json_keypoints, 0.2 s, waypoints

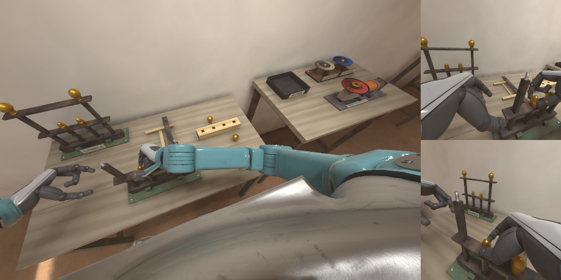R 380 132 171, -6 59 -80, 99 14 2, 7, tips 20 31 124, 17 60 125, 7 45 63. L 375 281 203, 0 -71 -71, -100 0 0, 37, tips 15 -11 124, 15 -83 126, 6 -44 74. Base. Head -21 57. Camera 123 -25 634, 51 -19 -84, -35 -94 0
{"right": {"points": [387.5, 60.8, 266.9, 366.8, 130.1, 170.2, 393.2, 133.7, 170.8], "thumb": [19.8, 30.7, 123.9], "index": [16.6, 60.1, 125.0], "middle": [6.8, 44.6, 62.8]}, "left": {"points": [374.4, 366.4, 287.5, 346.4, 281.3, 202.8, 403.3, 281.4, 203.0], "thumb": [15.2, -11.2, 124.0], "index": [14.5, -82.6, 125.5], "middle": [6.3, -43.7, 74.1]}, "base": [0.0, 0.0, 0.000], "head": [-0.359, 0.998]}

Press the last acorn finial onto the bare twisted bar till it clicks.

{"right": {"points": [386.8, 61.4, 259.3, 368.3, 128.7, 161.3, 388.1, 131.3, 161.3], "thumb": [19.5, 60.1, 112.1], "index": [20.5, 32.2, 112.0], "middle": [6.8, 44.6, 62.7]}, "left": {"points": [375.7, 367.0, 287.2, 347.7, 281.8, 202.5, 404.4, 281.9, 202.7], "thumb": [14.5, -11.3, 124.0], "index": [14.6, -82.5, 125.1], "middle": [6.3, -43.4, 73.8]}, "base": [-0.1, 0.2, 0.000], "head": [-0.357, 0.998]}
